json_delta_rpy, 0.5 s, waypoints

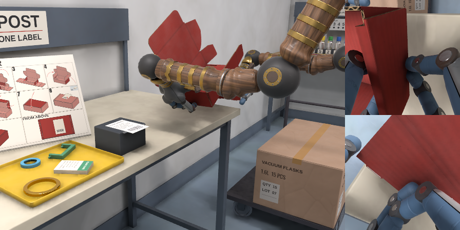R 635 -122 903, 7 85 -53, 100 -7 2, 158, tips 0 -89 178, -25 0 111, 1 88 179, 18 0 147. L 652 112 933, -6 -82 -57, -68 45 -58, 14, tips 0 19 174, 16 -4 171, 3 -16 172, -15 6 175. Base. Camera -36 1197 1264, 56 -78 -29, -81 -59 0

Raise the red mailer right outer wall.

{"right": {"position": {"x": 0.5, "y": -0.8, "z": -0.2}, "rotation": {"roll": 0.1, "pitch": 0.5, "yaw": -0.1}, "grip": 0.80, "thumb": {"thumb_x": 0.0, "thumb_y": 1.3, "thumb_z": 0.5}, "index": {"index_x": -1.2, "index_y": 0.0, "index_z": 1.9}, "middle": {"middle_x": -0.2, "middle_y": -0.8, "middle_z": 0.3}, "ring": {"ring_x": 9.2, "ring_y": -1.0, "ring_z": -13.0}}, "left": {"rotation": {"roll": -0.2, "pitch": 0.2, "yaw": -0.1}, "grip": 0.16, "thumb": {"thumb_x": 0.0, "thumb_y": 6.6, "thumb_z": 3.1}, "index": {"index_x": 13.5, "index_y": 1.1, "index_z": 7.1}, "middle": {"middle_x": -1.1, "middle_y": -10.9, "middle_z": 5.2}, "ring": {"ring_x": -3.3, "ring_y": -3.3, "ring_z": 1.3}}, "base": {"forward": 0.0, "left": -0.2, "turn_left": 0.0}}
